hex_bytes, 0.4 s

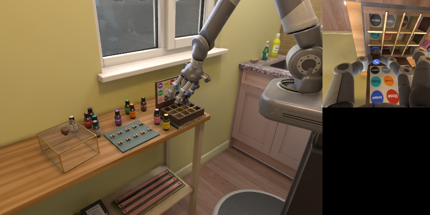R 129 445 1023, -22 97 12, -77 -9 -63, 15, tips 0 -21 175, 30 95 176, 0 17 177, -30 95 176. Base. Camera 543, 0 45 89, 100 1 0

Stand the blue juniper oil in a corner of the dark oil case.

80E7F9848800800800FFD800800800800800800800800800800800800800800800
